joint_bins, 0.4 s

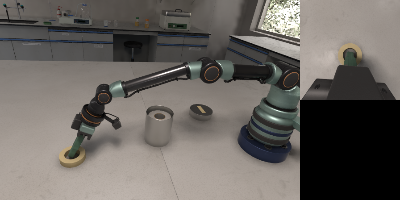R joints 2 82 27 44 0, 697 -22 26, 45 -1 -89, -3 -100 0, 0. Camera 583 485 488, -21 -86 -47, -98 20 8

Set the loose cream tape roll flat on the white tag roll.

128 132 125 127 128 110
